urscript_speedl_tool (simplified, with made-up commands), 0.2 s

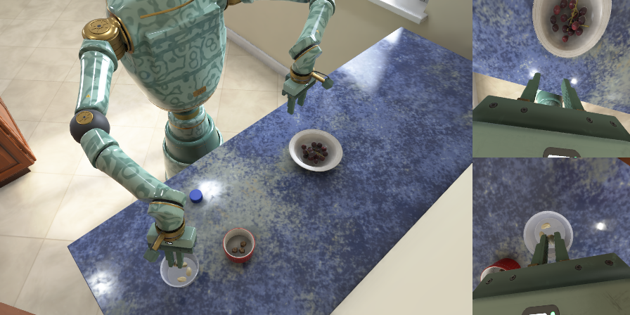R -177 842 270, -4 95 -31, -99 0 13, 14. L 180 766 759, 0 100 -1, -70 0 -71, 42. Camera 1821, -2 81 58, 100 2 0

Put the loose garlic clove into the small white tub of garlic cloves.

right: speedl(in_tool([-0.007, -0.002, 0.096, 0.00, 0.00, 0.00]), a=5)
right: rq_move(229)
left: speedl(in_tool([0.000, 0.000, 0.000, 0.00, 0.00, 0.00]), a=5)
left: rq_move(157)
